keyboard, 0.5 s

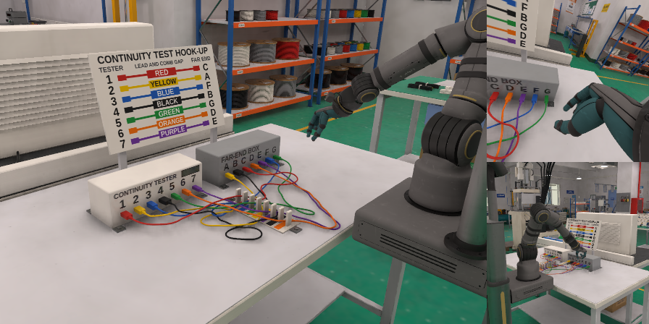R 220 395 1223, -42 90 -12, -27 1 96, 12, tips 13 22 105, 13 57 106, 5 36 62. Base. Camera 525, 1 37 93, 100 -3 0

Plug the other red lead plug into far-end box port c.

> d3 r1 w1 q1
